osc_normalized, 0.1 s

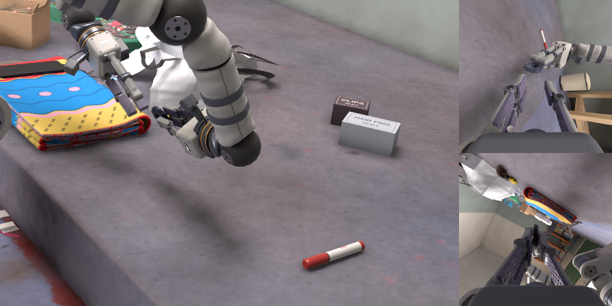R 524 -129 134, 1 99 -17, -87 -7 -49, 11. L 492 -49 153, 11 -87 -48, -31 -49 82, 34. Camera -227 -1253 682, 57 71 -41, 80 -59 10

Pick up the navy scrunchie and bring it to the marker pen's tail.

[0.002, 0.003, 0.000, -0.004, -0.184, 0.031, 0.86, 0.001, 0.018, -0.014, -0.116, 0.132, 0.097, 0.43]
